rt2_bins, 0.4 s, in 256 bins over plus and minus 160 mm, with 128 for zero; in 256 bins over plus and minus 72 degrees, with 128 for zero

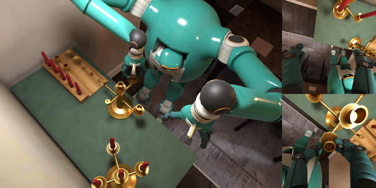R 293 -99 255, 1 0 -100, 50 -87 0, 30, tips 0 -24 146, 12 23 147, -12 23 147. L 489 208 442, 0 0 -100, 0 -100 0, 126, tips 0 75 145, 12 -74 147, -12 -74 147. Base. Camera 746 138 1014, -44 -17 -88, -52 85 10

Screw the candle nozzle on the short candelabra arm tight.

0 127 127 128 128 128 211 195 128 128 128 128 128 128 128 128 128 128 128 128 128 128 128 0 128 128 128 128 128 128 128 128 128 128 128 128
